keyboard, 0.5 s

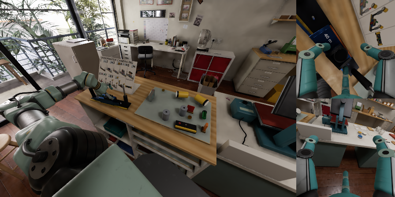R 571 392 -260, 56 29 77, 74 25 -63, 142, tips 0 -82 147, 71 41 147, -71 41 147. L -316 499 621, 16 86 49, 28 -52 81, 86, tips 0 51 147, 44 -26 147, -44 -26 147. Base. Head 42 41. Camera 596, 0 66 75, 100 0 0

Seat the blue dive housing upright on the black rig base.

L> d6 f8 w10 k14 j5 x1
